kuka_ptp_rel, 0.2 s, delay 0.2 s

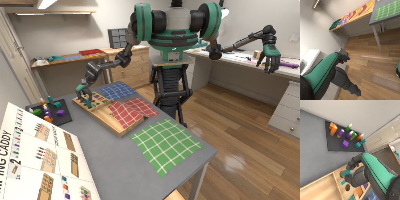R joints -30 20 43 118 2 -98 75, 163 -578 76, -5 7 -100, -27 -96 -6, 18, tips 15 29 124, 23 60 125, 6 63 125, -10 43 56, -22 42 51. L joints -26 28 65 121 75 -97 -41, 240 503 221, 0 0 -100, -94 34 0, 96, tips 15 12 123, 21 -106 124, 4 -106 125, -13 -107 122, -28 -104 102. Torso joints 331. Base. Camera 940 -320 512, -84 14 -52, 18 98 -2

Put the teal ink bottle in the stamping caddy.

R: PTP_REL {A1 -0.01, A2 -0.21, A3 -0.56, A4 -0.23, A5 -0.59, A6 0.48, A7 0.40}
R: GRIP(2.8)
